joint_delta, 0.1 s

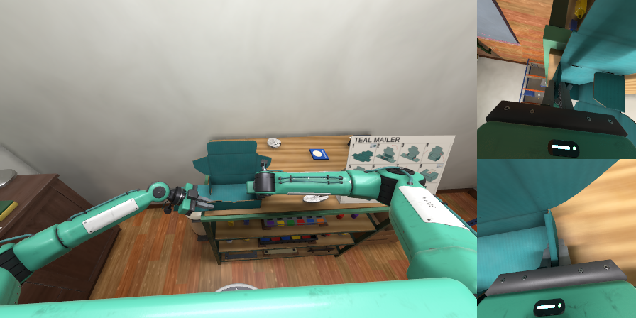R joints 65 36 -94 113 35 -78 85, 556 -112 34, 48 -1 -88, 0 -100 1, 9. L joints 36 51 -61 112 96 -45 126, 473 95 62, 3 -82 -58, 100 3 1, 10. Torso joints 718. Base. Camera 136 -3 662, 71 -4 -71, -5 -100 0

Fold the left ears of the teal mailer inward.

R498497496499488497505499 L500498498501495503503497 B500500500
